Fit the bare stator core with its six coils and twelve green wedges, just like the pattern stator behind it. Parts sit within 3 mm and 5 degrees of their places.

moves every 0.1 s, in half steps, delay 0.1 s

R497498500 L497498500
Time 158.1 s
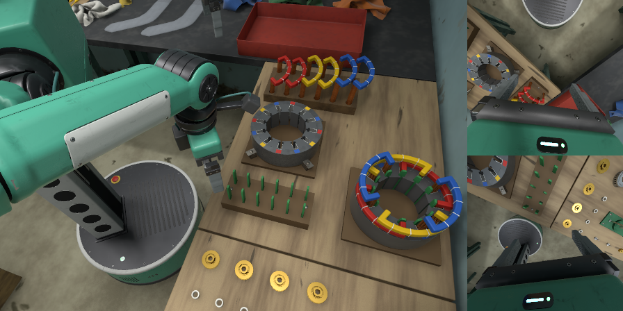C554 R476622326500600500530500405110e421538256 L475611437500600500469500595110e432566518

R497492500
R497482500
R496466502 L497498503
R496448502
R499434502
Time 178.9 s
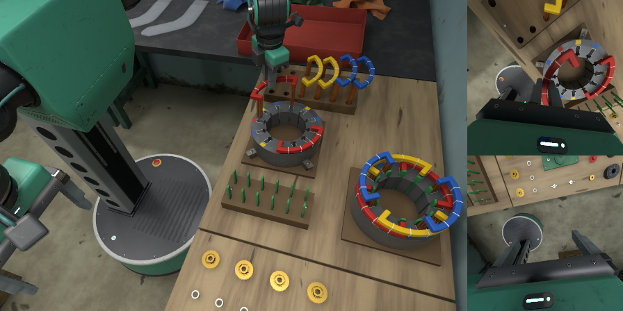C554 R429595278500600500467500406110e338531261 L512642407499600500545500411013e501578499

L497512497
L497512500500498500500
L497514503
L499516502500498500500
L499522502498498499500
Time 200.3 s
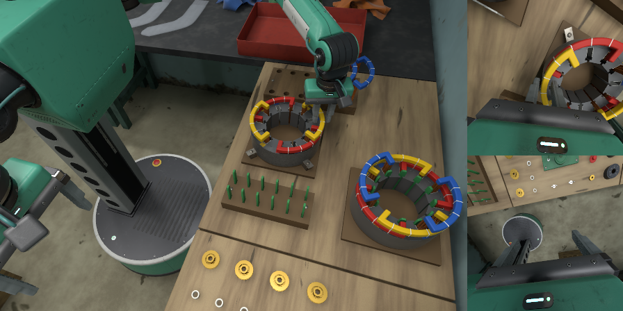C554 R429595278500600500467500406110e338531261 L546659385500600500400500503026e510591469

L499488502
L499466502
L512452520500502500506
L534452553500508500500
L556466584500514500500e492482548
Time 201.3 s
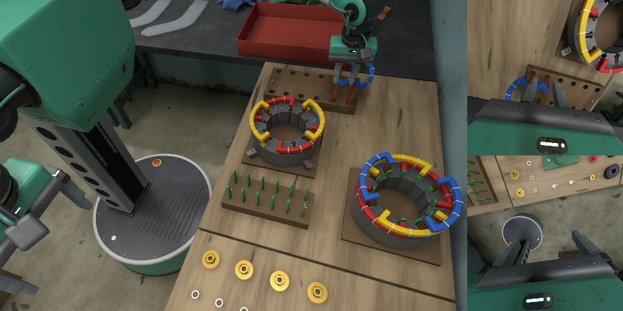C554 R429595278500600500467500406110e338531261 L569649417500600499403500524032e506586486

L553498581500514500500
L537498556
L519500531501502498500
L507500513
hold
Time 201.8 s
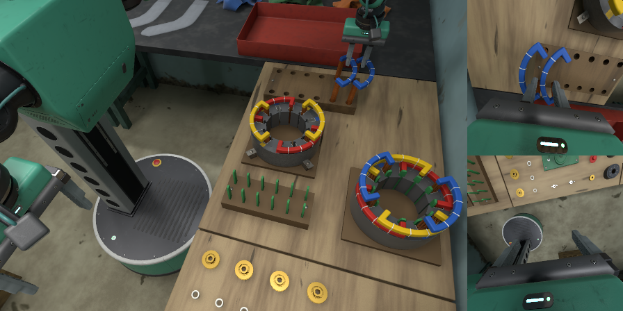C554 R429595278500600500467500406110e338531261 L578649430499600500405500531032e505587488

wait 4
L498496499
hold
hold
L497498500
hold
L497502500
L499516502
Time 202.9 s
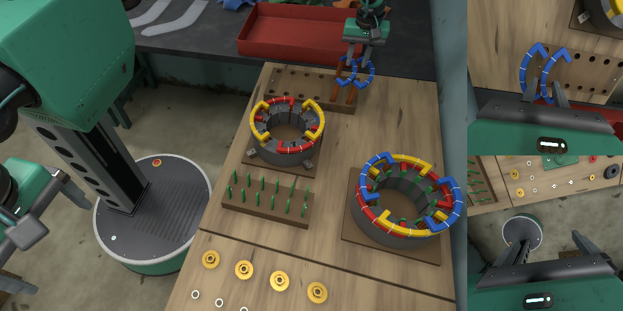C554 R429595278500600500467500406110e338531261 L578649430500600500405500530032e505587488

L499530502
L499534502
L497530500
L497518500
L497506500498500499468
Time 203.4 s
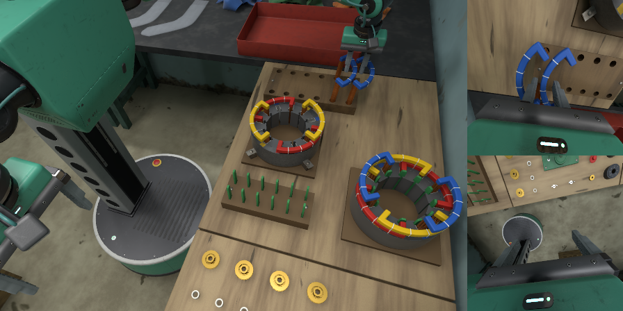C554 R429595278500600500467500406110e338531261 L578656430500600500405500530032e506590488

hold
L499498502500500500500
hold
L499496502
L499478502
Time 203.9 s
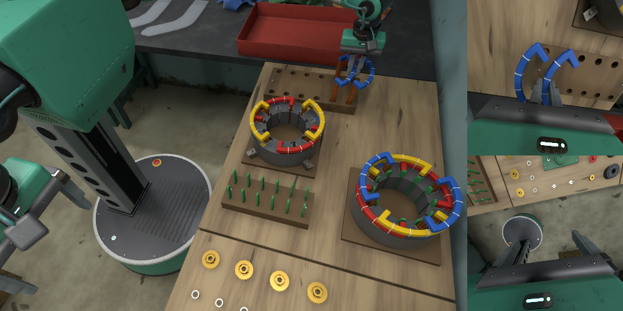C554 R429595278500600500467500406110e338531261 L578657430500600500405500530013e506590488

L499456502
L497430500
L496412502
L499386502
L493378499500496500500
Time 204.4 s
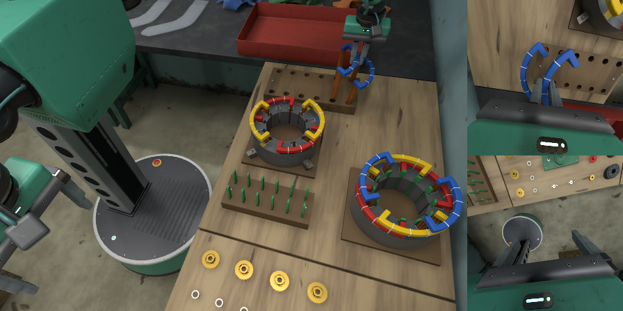C554 R430595278500600500467500406110e338531261 L578644430500600500405500530013e505585489

L464396481500478500500e496450502
L434426464502456501500
L417458456502432501500
L411482454500414503500
L411496454500406503500
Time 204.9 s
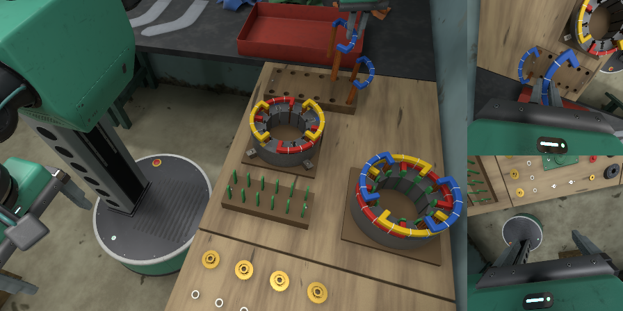C554 R429595278500600500467500406110e338531261 L566621423501600500400501500013e503574492

L409498450502404501500
L409500450500406500500
L408506452499412502500e501492496
L422532460499438502500e503502493
L441558471500468503500e507516488
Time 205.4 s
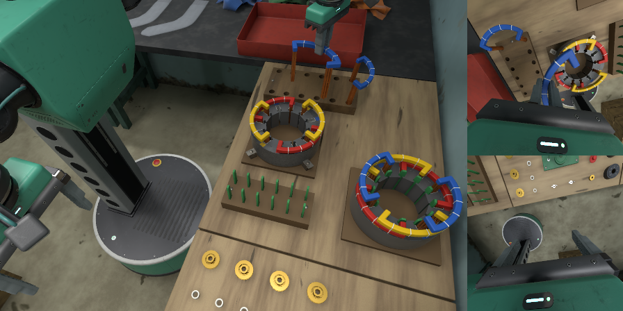C554 R429595278500600500467500406110e338531261 L541622409501600500439500421013e502572494

L467562484500488503500
L489544494
L497524500
hold
hold
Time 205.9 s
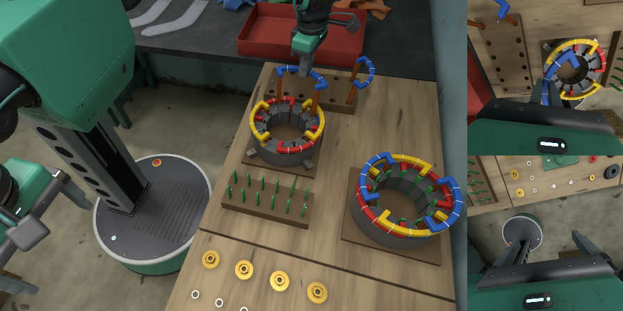C554 R430595278500600500467500406110e338531261 L536635406500600500446500416013e503577493

hold
L497502500
L497510497
L496514499
L497512500
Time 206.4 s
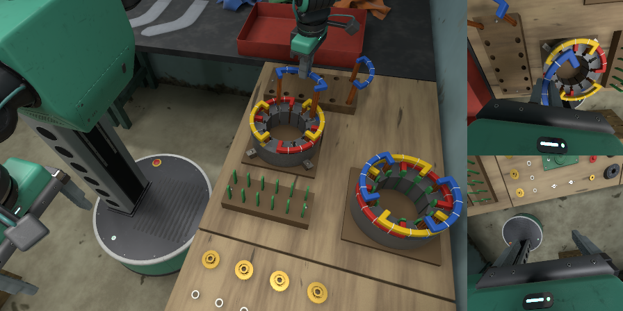C554 R429595278500600500467500406110e338531261 L536636406500600500446500416013e503577493

L499512502
L499514502
L499522502
L497532500
L497542500
